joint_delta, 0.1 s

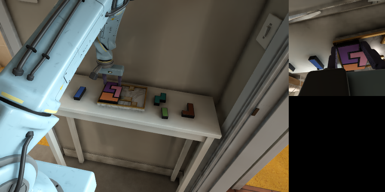R joints 19 52 30 99 -50 47 16, 597 3 884, 0 0 -100, 4 -100 0, 55. Torso joints 568. Camera -17 -231 1351, 77 7 -64, 16 -98 9

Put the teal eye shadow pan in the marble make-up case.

R501497501500501503498511
